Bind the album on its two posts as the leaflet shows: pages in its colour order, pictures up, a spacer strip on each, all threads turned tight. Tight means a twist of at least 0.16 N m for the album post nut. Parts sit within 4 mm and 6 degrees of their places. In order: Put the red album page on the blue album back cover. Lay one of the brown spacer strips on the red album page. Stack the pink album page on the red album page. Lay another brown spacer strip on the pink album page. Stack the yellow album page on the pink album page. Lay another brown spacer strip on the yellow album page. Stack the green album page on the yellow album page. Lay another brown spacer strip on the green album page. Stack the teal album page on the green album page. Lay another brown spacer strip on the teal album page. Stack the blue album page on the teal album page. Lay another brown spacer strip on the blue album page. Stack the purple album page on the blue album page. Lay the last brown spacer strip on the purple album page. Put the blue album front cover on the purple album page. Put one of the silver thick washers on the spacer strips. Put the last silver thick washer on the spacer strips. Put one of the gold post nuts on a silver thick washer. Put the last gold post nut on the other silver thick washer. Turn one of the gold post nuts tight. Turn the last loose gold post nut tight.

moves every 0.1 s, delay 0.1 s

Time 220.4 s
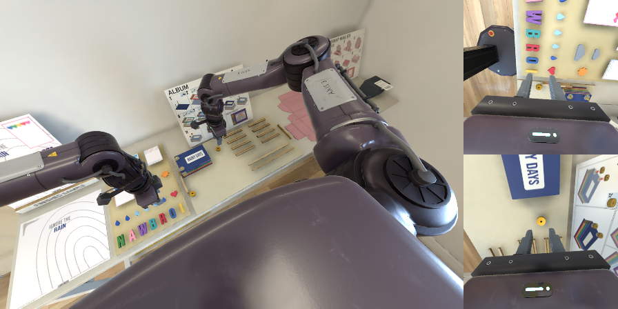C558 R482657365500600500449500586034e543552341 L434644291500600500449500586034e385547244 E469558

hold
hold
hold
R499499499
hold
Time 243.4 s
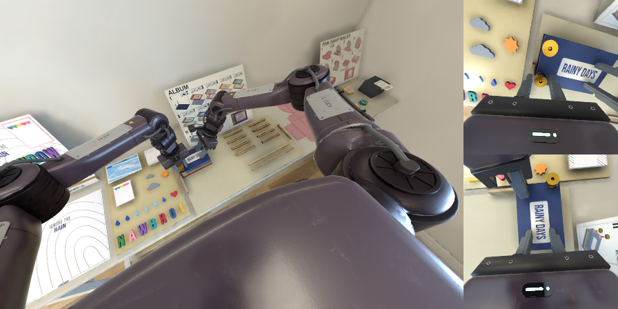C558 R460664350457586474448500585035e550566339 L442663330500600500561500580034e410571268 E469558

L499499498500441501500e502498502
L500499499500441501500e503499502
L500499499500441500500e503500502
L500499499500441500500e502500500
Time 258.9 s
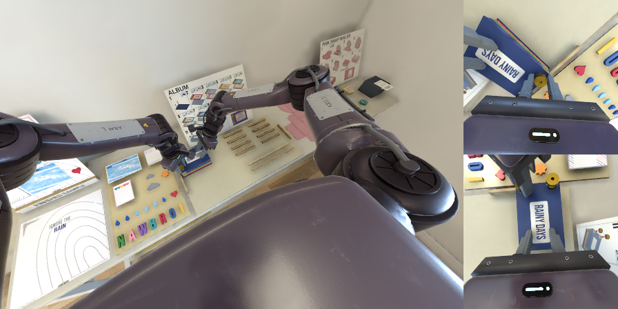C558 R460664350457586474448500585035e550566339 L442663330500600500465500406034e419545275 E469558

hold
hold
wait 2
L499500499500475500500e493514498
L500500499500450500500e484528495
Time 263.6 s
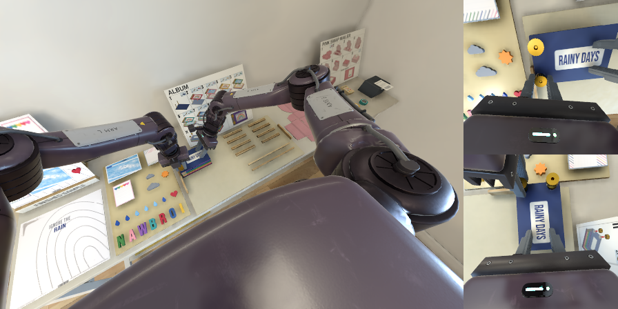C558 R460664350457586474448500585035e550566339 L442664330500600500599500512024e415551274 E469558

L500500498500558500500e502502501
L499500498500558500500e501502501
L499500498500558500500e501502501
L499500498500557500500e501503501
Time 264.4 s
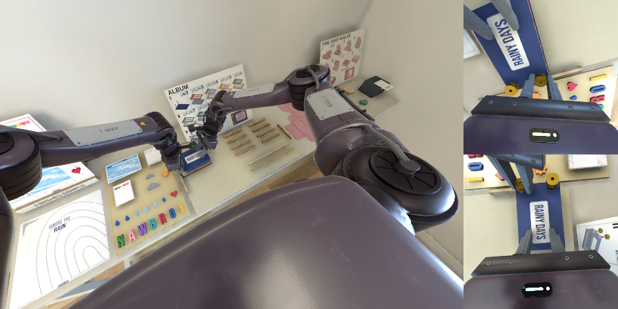C558 R460663350457586474448499585035e550566339 L442663330500600500494500400025e417549274 E469558

hold
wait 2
L500500498500501500510
hold
hold
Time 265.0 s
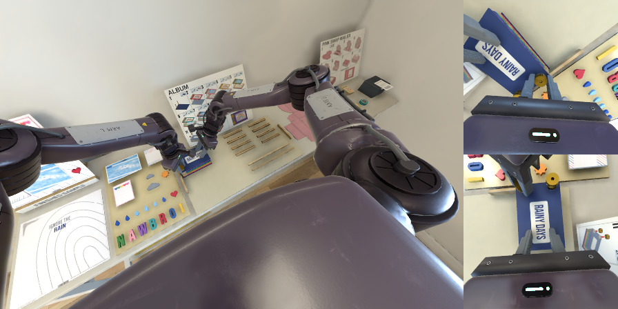C558 R460664350457586474448500585035e550566339 L442663330500600500475500403024e418548275 E469558

hold
hold
hold
L499498499500498500500
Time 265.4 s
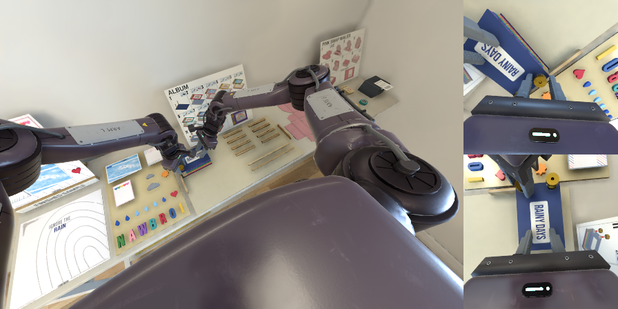C558 R460663350457586474448500585035e550566339 L442664330500600500474500403034e418548275 E469558

L499497499500493500500
L500495499500484500500
L500492499500473500500
L499489499501462500500
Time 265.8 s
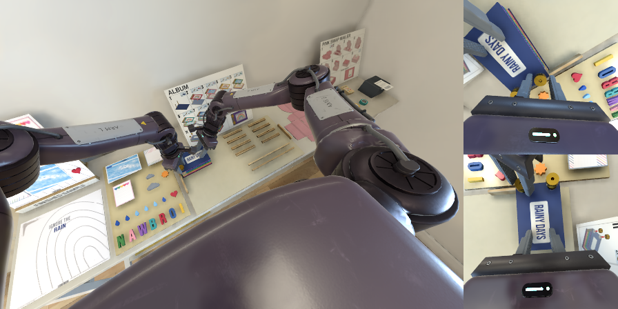C558 R460663350457586474448500585035e550566339 L442661330500600500499500400034e416549274 E469558

L499487499501454500500
L499488500500449500500
L498492501500446500500
L497496503500445500500
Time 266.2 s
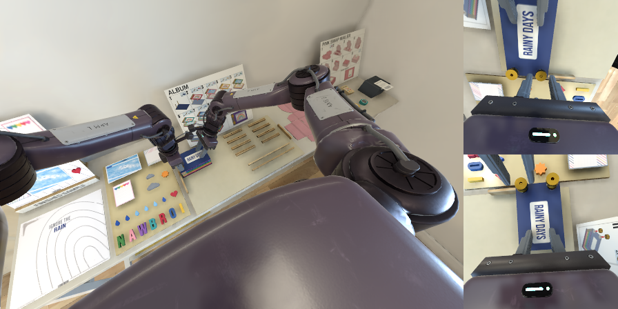C558 R460664351457586474448500585035e550566339 L442657331500600500568500427034e412552272 E469558

L497498504500445500500
L497499504500445500500
L496500504500446500500
L496500504500446500500e505511503
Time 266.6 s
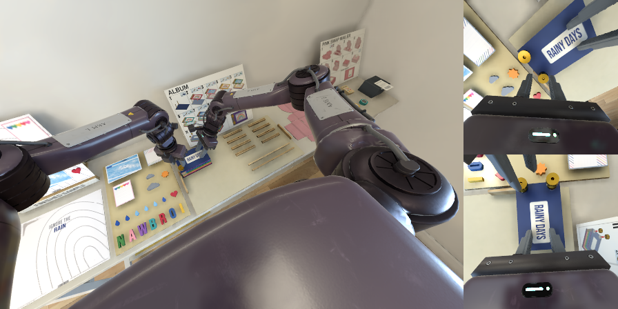C558 R460663350457586474448500585035e550566339 L440656333500600500600500501034e411559271 E469558

L497500505500445500500e506505502
L497499505500446500500e507502504
L497499504500446501500e508501504
L496499504500445501500e508501504
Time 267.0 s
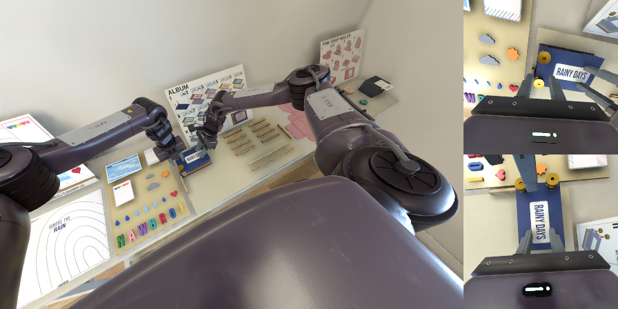C558 R460663350457586474448500585035e550566339 L439656336500600500567500575034e413560272 E469558

L496500504500445500500e507502503
L496500504500446500500e507502502
L497499504500446500500e508502504
L497499504500445500500e508503504
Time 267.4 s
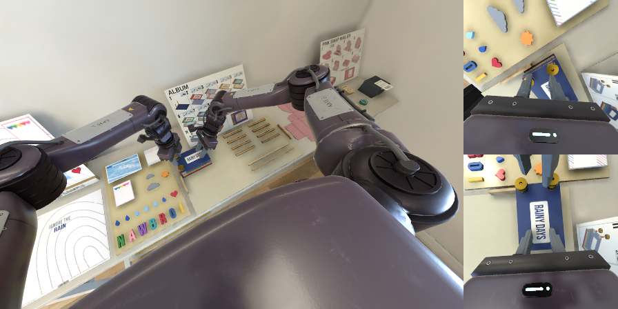C558 R460664350457586474448500585035e550566339 L437657338500600499489501599034e415561273 E469558

L497500504500445500500e508503503
L497499504500446500500e508501503
L496499504500445501500e509502503
L495499505500445501500e510504503
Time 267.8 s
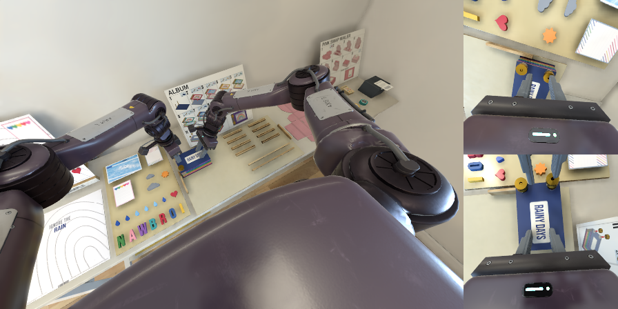C558 R460664350457586474448499585035e550566339 L436657341500600499419500558034e417562274 E469558

L496499504500446500500e509503503
L497499504500448500500e510503503
L497500503500451500500e510503504
L498500502500460500500
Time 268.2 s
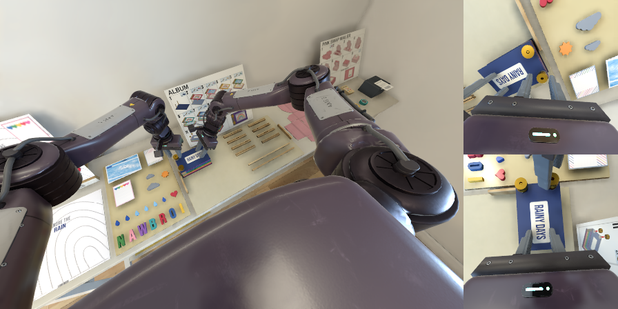C558 R460664350457586474448500585035e550566339 L434656343500600499400500492034e419562275 E469558

L498499501501471500500
L499499500501481500500
L499499499500489500500
L500500498500495500500
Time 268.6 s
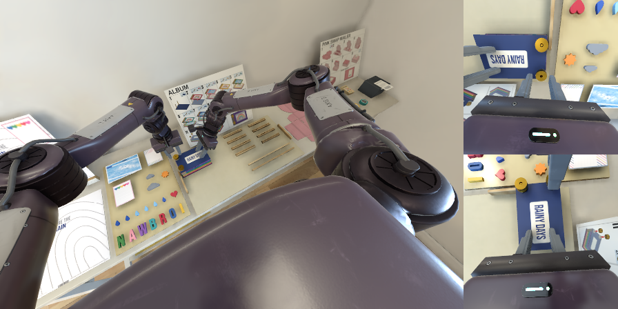C558 R460664350457586474448500585035e550566339 L434657344500600500412500452034e421564275 E469558

L500500498500498500500
L499499498
hold
hold
hold
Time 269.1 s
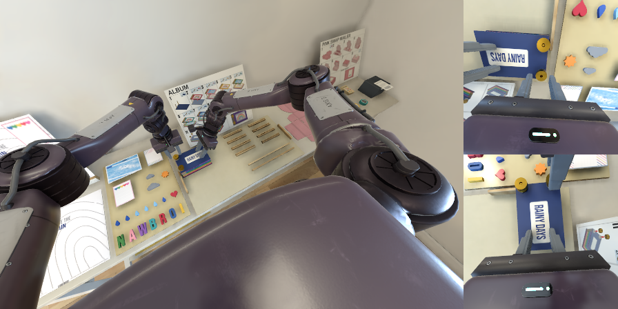C558 R460664350457586474448500585035e550566339 L434657344500600500413500451034e421564275 E469558

hold
hold
L499499497
hold
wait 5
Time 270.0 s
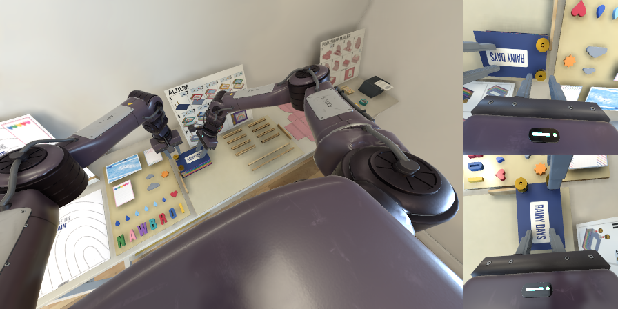C558 R460664350457586474448500585035e550566339 L434657344500600500413500451034e420564275 E469558

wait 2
L500500498500495500500
L500501498500488500500
L500503498500478500500
L499504498500471500500
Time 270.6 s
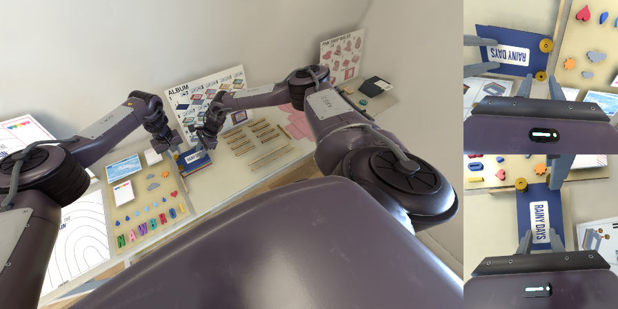C558 R460664350457586474448499585035e550566339 L434657344500600500420500440034e421565275 E469558

L499504498500470500500
L499504498500473500500
L500507498501483500500
L500510498501493500500
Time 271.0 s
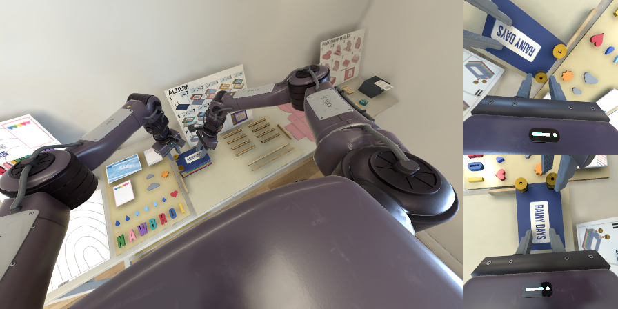C558 R460664350457586474448500585035e550566339 L434659344500600500452500412034e422568275 E469558

L500508497
L500503498500500500466
hold
L500500498
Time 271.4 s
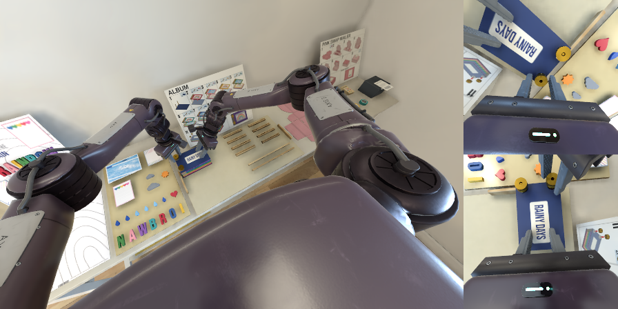C558 R460664350457586474448500585035e550566339 L434662344500600500455500411030e423570275 E469558

hold
hold
hold
L500500498500504500500
L500500498500524500500e504494502
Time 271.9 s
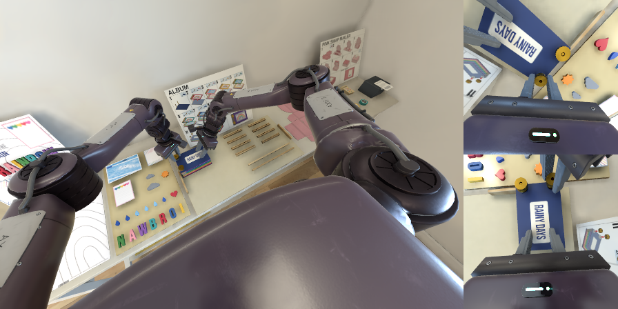C558 R460664351457586474448499585035e550566339 L433662344500600500454500411024e423570275 E469558

L500500498500544500500
L500500498500553500500
L500500498500555500500
L500500498500555500500
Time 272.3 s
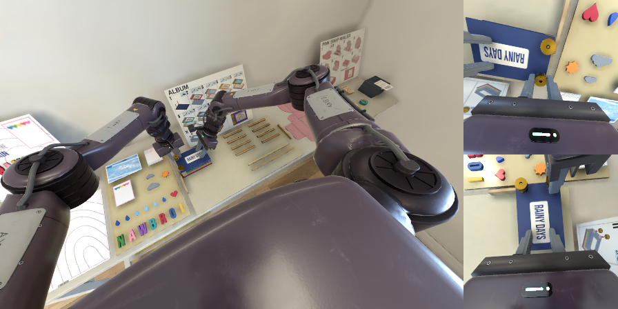C558 R460664351457586474448499585035e550566339 L434662344500600500409500458024e423566276 E469558

L500500498500555500500e505489503
L500500498500555500500
L500500498500555500500
L500500498500555500500
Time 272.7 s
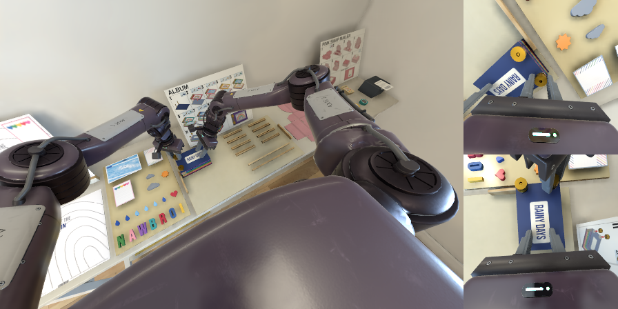C558 R460663351457586474448499585035e550566339 L434662344500600500405500530024e423562277 E469558

L499500498500555500500
L499500498500555500500e504499501
L499500498500555500500e503503500
L499500498500555500500e503503501
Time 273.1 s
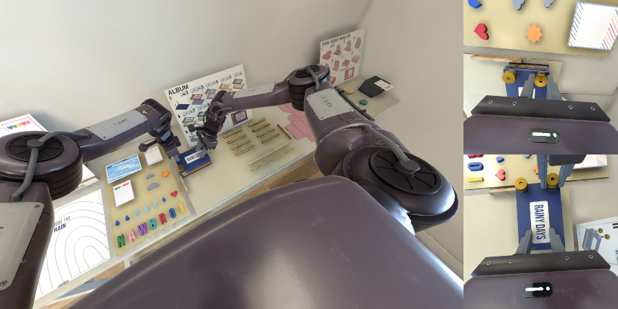C558 R460664350457586474448499585035e550566339 L434662344500600500468500595024e424559277 E469558

L499500498500555500500e503504501
L499500498500555500500
L499500498500555500500e503503501
L499500499500555500500e504506501
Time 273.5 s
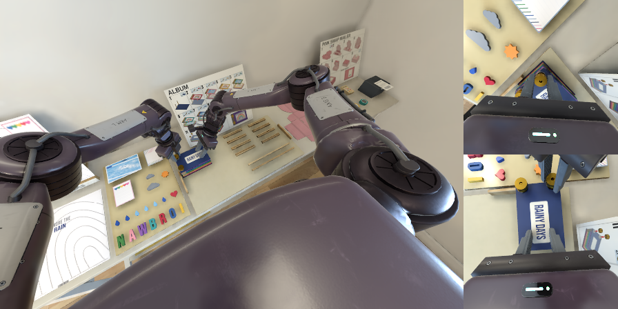C558 R460664351457586474448499585035e550566339 L434662344500600500550500587024e423559277 E469558

L499500499500555500500e504503501
L499500499500555500500e505502502
L499500499500555500500e504503501
L499500499500555500500e504503500
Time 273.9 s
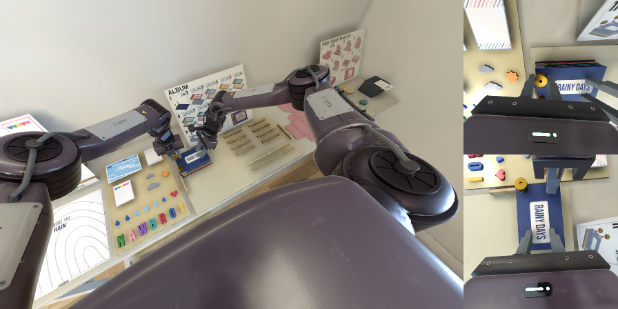C558 R460664351457586474448499585035e550566339 L434662344500600500598500521024e424559277 E469558

L500500499500555500500e505502501
L500500499500555500500e504503500
L500500499500555500500e504503500
L500500499500555500500e504502500
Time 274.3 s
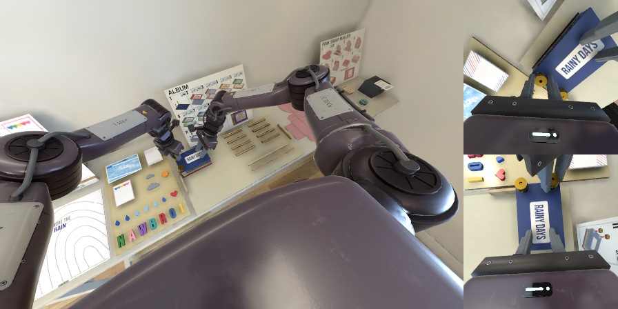C558 R460663351457586474448499585035e550566340 L433662344500600500581500441024e424558277 E469558

L500500499500555499500e504501500
L500500499500555499500
L500500499500552500510
L500500498500532500500
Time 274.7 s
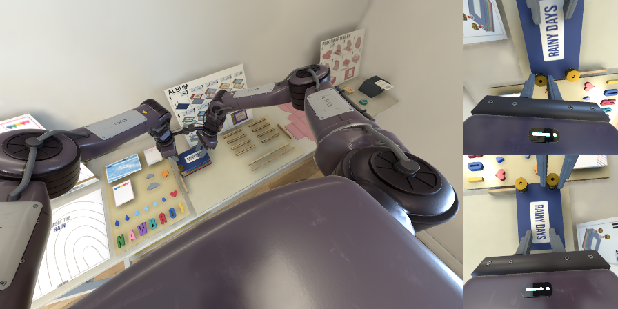C558 R460663351457586474448499586035e550566339 L433662344500600500520500402024e424557278 E469558

hold
hold
L500500498500500500500
hold
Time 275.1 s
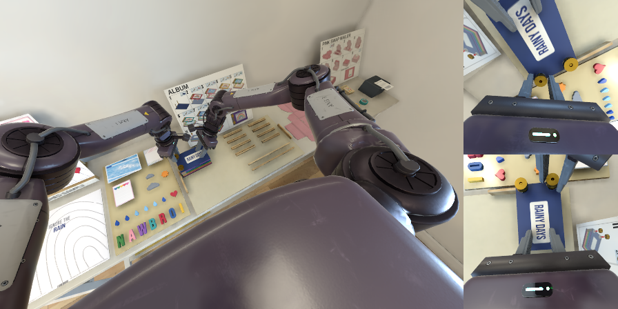C558 R460663350457586474448500585035e550566339 L434662344500600500492500400034e425555278 E469558

hold
hold
L500499499501475500500
L500499499501450500500
L499500497500441500500
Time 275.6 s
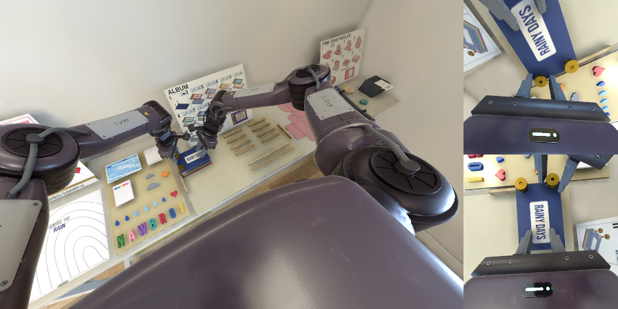C558 R460663350457586474448500585035e550566339 L434662344500600501518501402034e424557277 E469558

L499500498500441500500
L499499498500441500500
L500499498500441500500
L499500498500442500500
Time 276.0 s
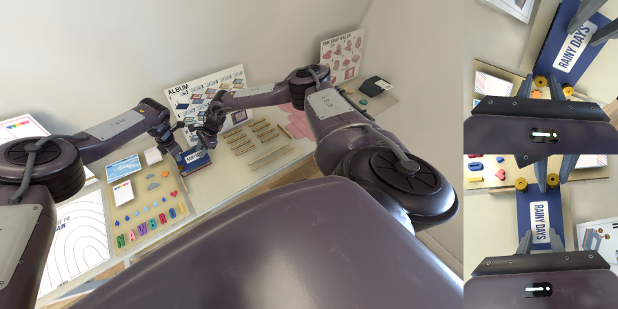C558 R460663350457586474448500585035e550566339 L434662344500600500588500453034e423563276 E469558

L499500498500442500500
L499499497500441500500
L500499497500441500500
L500499498500441500500
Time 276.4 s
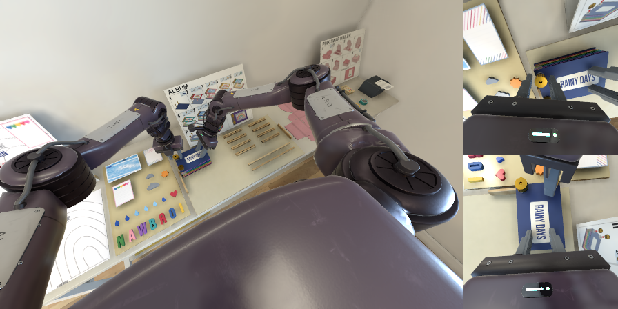C558 R460663350457586474448500585035e550566339 L433662344500600500592500540034e422568275 E469558

L500499498500442500500
L501499497500442500500
L500500498500441500500
L500500498500441500500
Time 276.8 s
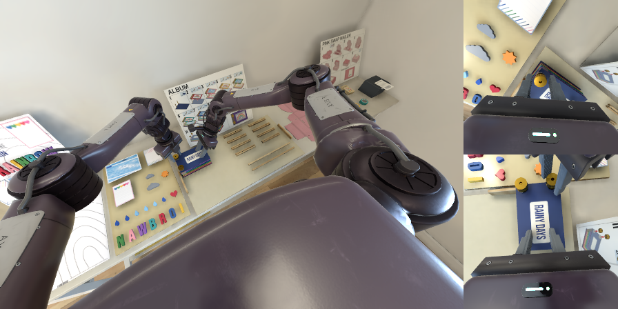C558 R460663350457586474448500585035e550566339 L434662344500600500526500597034e423572274 E469558

L500499498500442500500
L500499497500442500500
L500499497500441500500
L500499497500441500500
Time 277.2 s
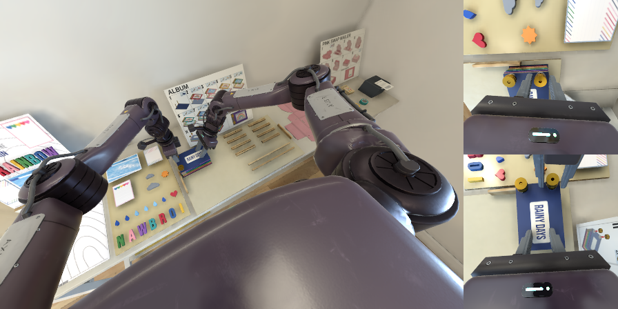C558 R460663350457586474448500585035e550566339 L434662344500600500451500587034e423574274 E469558

L500499498500441500500
L500499498500441500500
L500499498500445500466
L500499498500467500500
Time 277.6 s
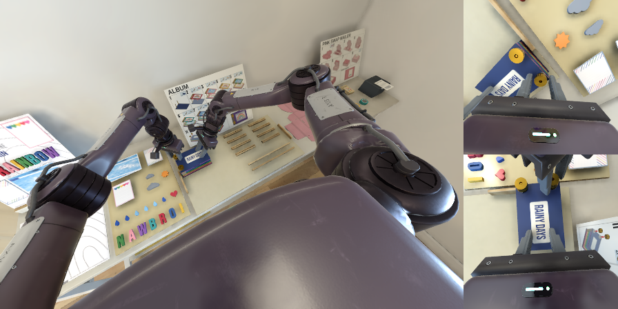C558 R460663350457586474448500585035e550566339 L434662344500600500400500504034e424578273 E469558

L500500497500489500500
hold
hold
hold
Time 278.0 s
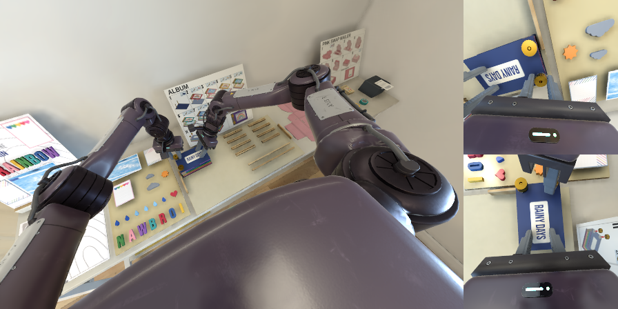C558 R460663350457586474448500585035e550566339 L434662344500600500401500485025e424579272 E469558

L500499498500504500500
L500499498500525500500
L500499498500547500500
L500499498500557500500
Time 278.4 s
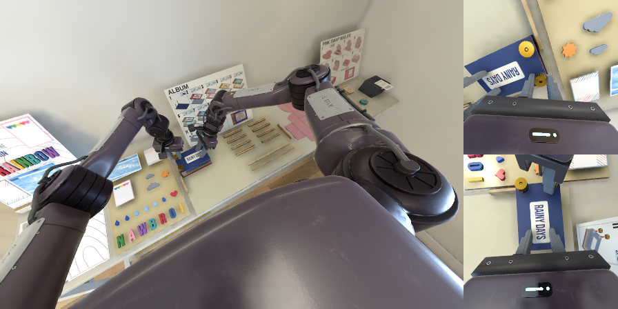C558 R460663350457586474448499585035e550566339 L434662344500600500401500511024e424577273 E469558

L500499498500559500500
L500499498500559500500
L500499498500559500500
L500499498500559500500e504489505
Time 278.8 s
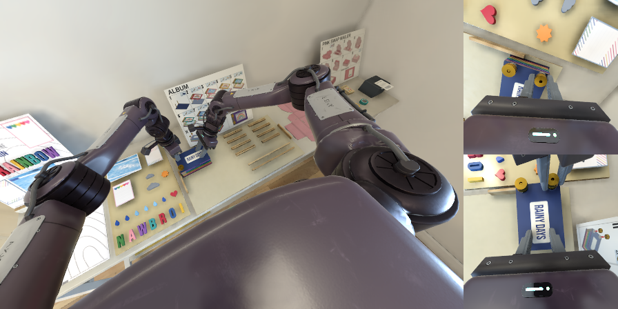C558 R460663351457586474448499585035e550566339 L434662344500600500446500584024e423575274 E469558

L499499498500559500500
L499499498500558500500
L499499498500558500500
L500499498500559500500
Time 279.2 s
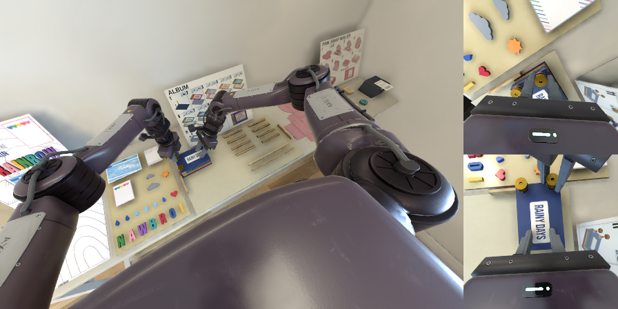C558 R460663351457586474448499585035e550566339 L434663344500600500532500595024e423571275 E469558

L500499498500559500500
L500499498500559500500
L500499498500559500500
L500499498500559500500
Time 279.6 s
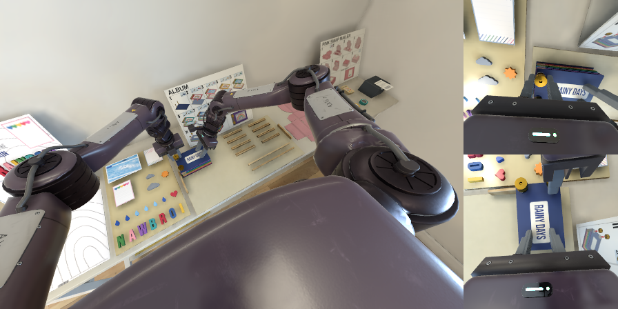C558 R460663351457586474448499585035e550566339 L434663344500600500594500533024e422567275 E469558

L500499498500559500500
L500499498500559500500
L500499498500559500500
L500499498500558500500
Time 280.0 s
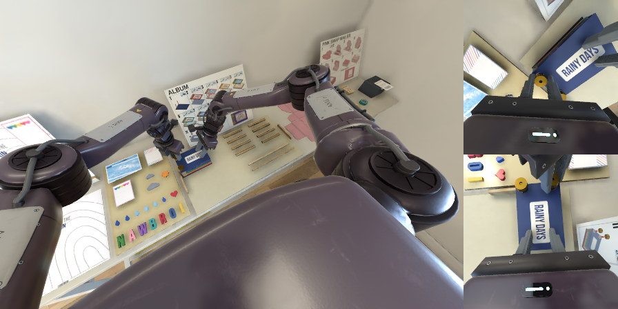C558 R460663350457586474448500585035e550566339 L434663344500600500585500447024e423563276 E469558

L500499498500559500500
L500499498500559500500
L500499498500554500510
L500499498500533500500
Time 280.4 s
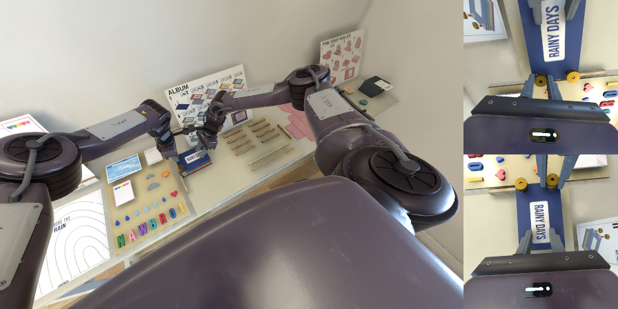C558 R460663350457586474448500585035e550566339 L434663344500600500512500401024e424557277 E469558

L500499498500512500500
hold
hold
hold
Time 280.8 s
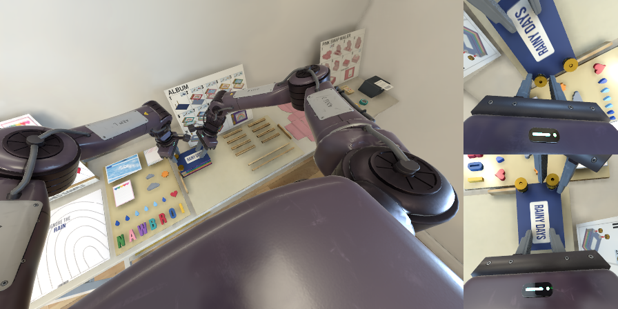C558 R460663350457586474448499585035e550566339 L434663344500600500491500400034e424556278 E469558

L499499499500474500500
L499499499500449500500
L499500498500442500500
L499500497500442500500
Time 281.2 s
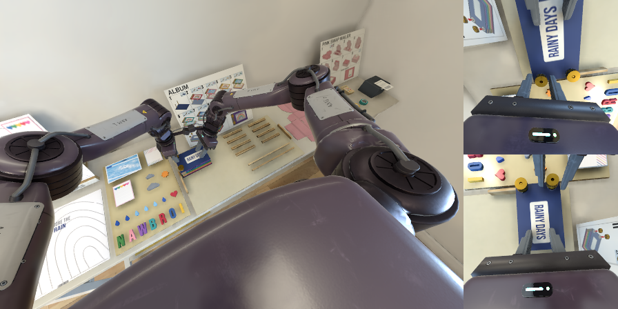C558 R460663350457586474448500585035e550566339 L434662344500600500549500413034e424560277 E469558

L500500497500441500500
L500500498500441500500
L499499498500441500500
L499499498500442501500
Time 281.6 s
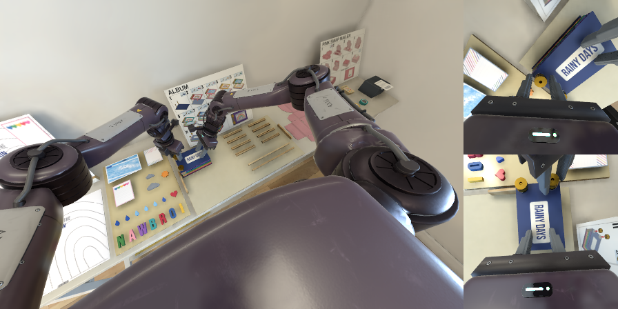C558 R460663350457586474448499585035e550566339 L434663344500600500597500474034e423564276 E469558

L500500498500442500500
L501499498500441500500
L499499497500441500500
L500499497500442500500
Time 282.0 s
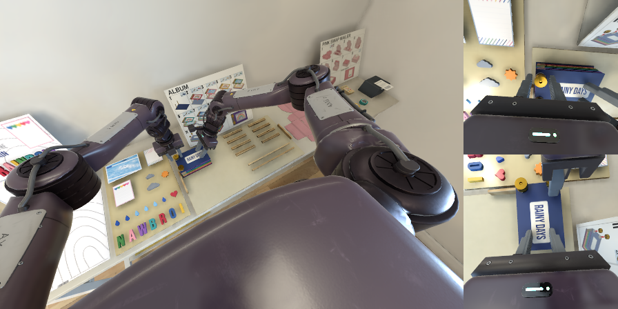C558 R460663350457586474448500585035e550566339 L434663344500600500574500568034e423570275 E469558

L499500497500441500500
L501500498500441500500
L500499498500442500500
L500499498500442500500
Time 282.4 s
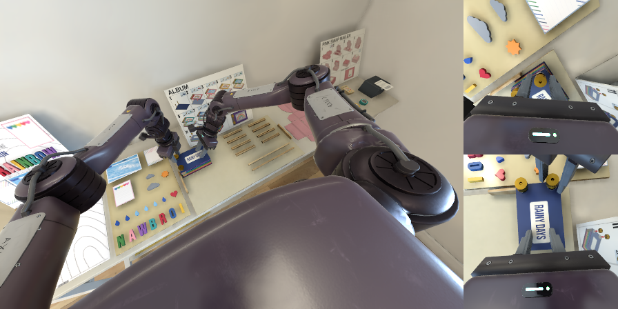C558 R460663350457586474448500585035e550566339 L434663344500600500504500600034e423573274 E469558

L500499497500441500500
L500499497500441500500
L500499498500441500500
L500500498500442500500
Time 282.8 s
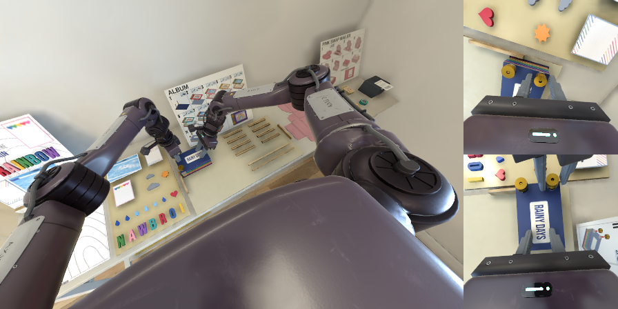C558 R460663350457586474448499585035e550566339 L433662344500600500424500565034e423576273 E469558

L500500497500442500500
L500499498500445500465
L500499498500466500500
L500499498500488500500
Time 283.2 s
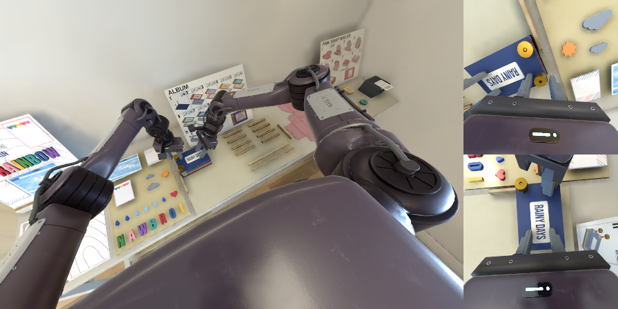C558 R460663350457586474448500585035e550566339 L434663344500600500401500486034e424579272 E469558

hold
hold
hold
L500499498500505500500
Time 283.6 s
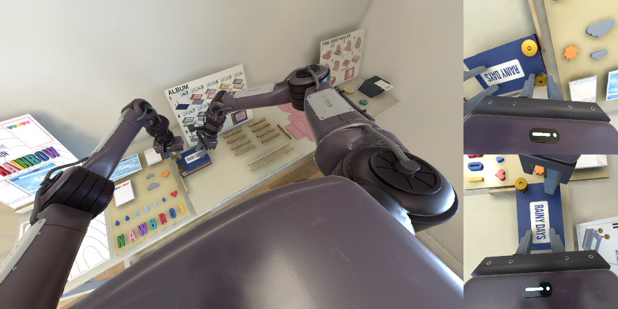C558 R460663350457586474448499585035e550566339 L434663344500600500401500484024e425579272 E469558

L500499498500525500500
L500499498500547500500
L500499498500557500500
L500499498500559500500
